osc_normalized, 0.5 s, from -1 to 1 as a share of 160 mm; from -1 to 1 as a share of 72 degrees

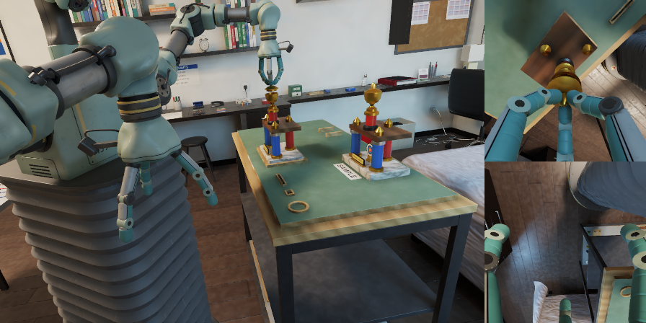R 355 -147 233, 0 0 -100, 0 100 0, 142, tips 0 -82 147, 71 41 147, -71 41 147. L 287 623 330, 0 0 -100, 25 -97 0, 8, tips 0 10 146, 11 -7 146, -11 -7 146. Base. Camera 670 -463 463, -42 83 -37, 91 41 -10

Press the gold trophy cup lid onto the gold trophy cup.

[0.000, 0.000, 0.000, 0.000, 0.000, 0.000, -1.00, 0.000, 0.000, 0.000, 0.000, 0.000, 0.000, 0.000, 0.000, 0.000, 0.000, -0.009, -0.057, 0.000, 0.000, 0.000, 1.00, 0.000, 0.000, 0.000, 0.000, 0.000, 0.000, 0.000, 0.000, 0.000, 0.000, 0.000, 0.000]
